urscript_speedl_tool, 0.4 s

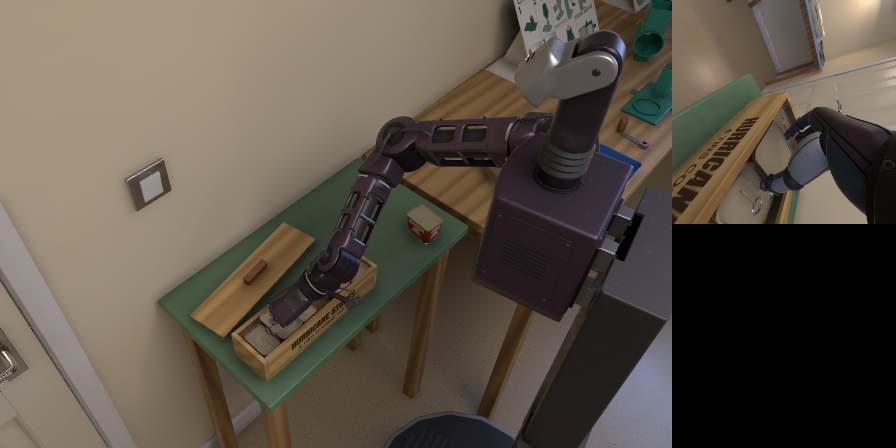R -110 1079 722, -34 89 32, -69 0 -72, 39, tips 12 3 105, 12 71 105, 5 38 53, -9 36 47, -18 35 43. Base. Camera 2039, 0 74 68, 100 0 0

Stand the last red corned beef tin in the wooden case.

speedl(in_tool([-0.009, -0.016, -0.017, 0.00, 0.00, 0.00]), a=5)
rq_move(91)
set_thumb([0.000, -0.015, 0.000])
set_index([0.000, 0.031, 0.000])
set_middle([0.000, 0.000, 0.013])
set_ring([0.001, -0.001, 0.009])
set_little([-0.001, -0.003, 0.010])
set_base([0.000, 0.000, 0.000])
